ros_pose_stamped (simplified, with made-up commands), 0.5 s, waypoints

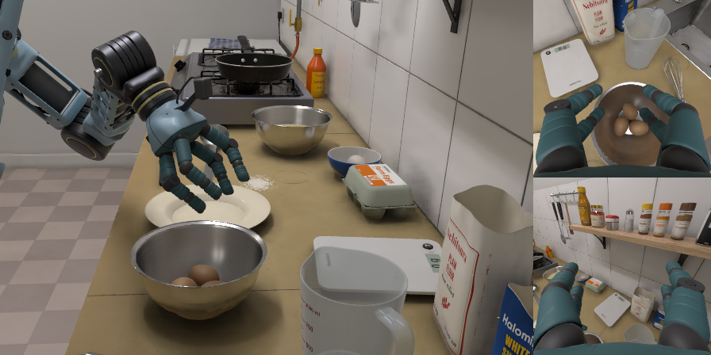R 516 -162 512, 83 55 -11, 56 -83 5, 112, tips 19 -66 131, 19 66 131, -19 66 131, -19 -66 131. L 478 -20 180, 59 -40 -71, -56 -83 0, 51, tips 19 34 131, 19 -33 131, -19 -33 131, -19 33 131. Camera 470 -723 474, 10 92 -37, 100 -9 3
right_pose: {position: {x: 0.5159, y: -0.1619, z: 0.5124}, orientation: {x: -0.709, y: -0.233, z: -0.642, w: 0.178}}
right_gripper: {position: 0.1117}
right_thumb: {thumb_x: 0.0186, thumb_y: -0.0658, thumb_z: 0.1312}
right_index: {index_x: 0.0186, index_y: 0.0657, index_z: 0.1312}
right_middle: {middle_x: -0.0186, middle_y: 0.0657, middle_z: 0.1312}
right_ring: {ring_x: -0.0186, ring_y: -0.0657, ring_z: 0.1312}
left_pose: {position: {x: 0.4783, y: -0.0199, z: 0.1798}, orientation: {x: 0.882, y: -0.273, z: 0.367, w: 0.112}}
left_gripper: {position: 0.0512}
left_thumb: {thumb_x: 0.0186, thumb_y: 0.0340, thumb_z: 0.1310}
left_index: {index_x: 0.0186, index_y: -0.0334, index_z: 0.1309}
left_middle: {middle_x: -0.0186, middle_y: -0.0334, middle_z: 0.1309}
left_ring: {ring_x: -0.0186, ring_y: 0.0333, ring_z: 0.1309}

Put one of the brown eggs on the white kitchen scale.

right_pose: {position: {x: 0.5159, y: -0.1615, z: 0.5125}, orientation: {x: -0.708, y: -0.234, z: -0.642, w: 0.178}}
left_pose: {position: {x: 0.4727, y: -0.0463, z: 0.1406}, orientation: {x: 0.885, y: -0.275, z: 0.356, w: 0.116}}
left_gripper: {position: 0.0519}
left_thumb: {thumb_x: 0.0186, thumb_y: 0.0342, thumb_z: 0.1306}
left_index: {index_x: 0.0186, index_y: -0.0344, index_z: 0.1307}
left_middle: {middle_x: -0.0186, middle_y: -0.0344, middle_z: 0.1307}
left_ring: {ring_x: -0.0186, ring_y: 0.0344, ring_z: 0.1307}
